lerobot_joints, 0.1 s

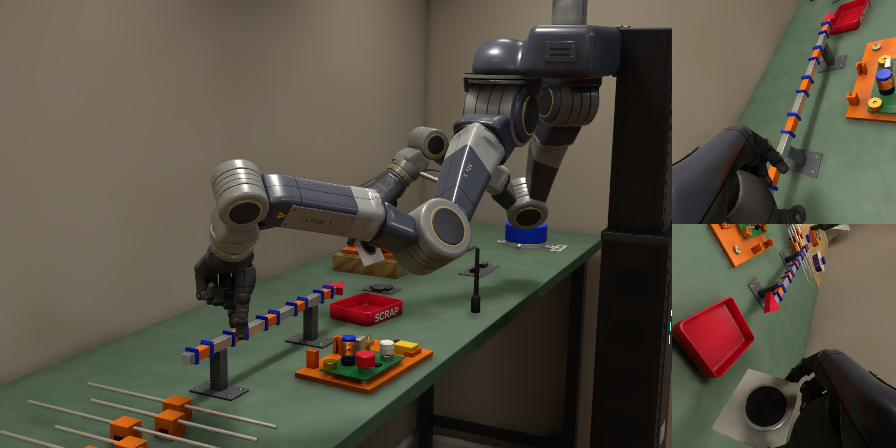R joints 43 38 -77 114 42 -70 -42, 445 -23 141, 48 -4 -88, 9 100 1, 50, tips 16 2 124, 15 90 126, 6 45 63, -10 43 56, -22 42 50. L joints 84 61 -36 50 69 -107 -92, 331 611 136, 0 0 -100, -71 71 0, 23, tips 16 -20 125, 16 -74 126, 6 -43 74, -10 -41 66, -21 -39 59. Torso joints 623. Base. Camera -404 1689 533, 46 -87 -19, -88 -47 1
{"right_j1.pos": 43.1, "right_j2.pos": 37.6, "right_j3.pos": -77.1, "right_j4.pos": 113.8, "right_j5.pos": 41.9, "right_j6.pos": -70.5, "right_j7.pos": -42.2, "right_grip.pos": 52, "right_thumb_x.pos": 16.1, "right_thumb_y.pos": 2.2, "right_thumb_z.pos": 124.4, "right_index_x.pos": 15.4, "right_index_y.pos": 89.6, "right_index_z.pos": 125.6, "right_middle_x.pos": 6.5, "right_middle_y.pos": 45.2, "right_middle_z.pos": 62.9, "right_ring_x.pos": -10.3, "right_ring_y.pos": 43.3, "right_ring_z.pos": 55.5, "right_little_x.pos": -22.0, "right_little_y.pos": 42.2, "right_little_z.pos": 50.5, "left_j1.pos": 84.1, "left_j2.pos": 60.7, "left_j3.pos": -35.9, "left_j4.pos": 49.5, "left_j5.pos": 69.4, "left_j6.pos": -107.3, "left_j7.pos": -91.9, "left_grip.pos": 24, "left_thumb_x.pos": 15.6, "left_thumb_y.pos": -20.3, "left_thumb_z.pos": 124.5, "left_index_x.pos": 15.5, "left_index_y.pos": -73.5, "left_index_z.pos": 125.6, "left_middle_x.pos": 5.8, "left_middle_y.pos": -43.2, "left_middle_z.pos": 73.7, "left_ring_x.pos": -9.9, "left_ring_y.pos": -40.7, "left_ring_z.pos": 65.6, "left_little_x.pos": -21.1, "left_little_y.pos": -39.2, "left_little_z.pos": 59.3, "t1.pos": 622.8, "forward.pos": 0.0, "left.pos": 0.0, "turn_left.pos": 0.0}

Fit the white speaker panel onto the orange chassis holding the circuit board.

{"right_j1.pos": 43.0, "right_j2.pos": 35.0, "right_j3.pos": -81.0, "right_j4.pos": 118.5, "right_j5.pos": 31.1, "right_j6.pos": -67.9, "right_j7.pos": -41.3, "right_grip.pos": 36, "right_thumb_x.pos": 17.9, "right_thumb_y.pos": 34.2, "right_thumb_z.pos": 121.3, "right_index_x.pos": 17.4, "right_index_y.pos": 59.7, "right_index_z.pos": 122.6, "right_middle_x.pos": 6.5, "right_middle_y.pos": 44.6, "right_middle_z.pos": 62.8, "right_ring_x.pos": -10.6, "right_ring_y.pos": 43.6, "right_ring_z.pos": 55.4, "right_little_x.pos": -21.5, "right_little_y.pos": 42.2, "right_little_z.pos": 50.4, "left_j1.pos": 84.1, "left_j2.pos": 60.7, "left_j3.pos": -35.9, "left_j4.pos": 49.5, "left_j5.pos": 69.4, "left_j6.pos": -107.3, "left_j7.pos": -91.9, "left_grip.pos": 24, "left_thumb_x.pos": 15.5, "left_thumb_y.pos": -20.4, "left_thumb_z.pos": 124.5, "left_index_x.pos": 15.6, "left_index_y.pos": -73.2, "left_index_z.pos": 125.6, "left_middle_x.pos": 5.8, "left_middle_y.pos": -43.3, "left_middle_z.pos": 74.0, "left_ring_x.pos": -9.9, "left_ring_y.pos": -40.8, "left_ring_z.pos": 65.0, "left_little_x.pos": -21.3, "left_little_y.pos": -39.3, "left_little_z.pos": 59.3, "t1.pos": 622.8, "forward.pos": -0.1, "left.pos": -0.2, "turn_left.pos": 0.0}
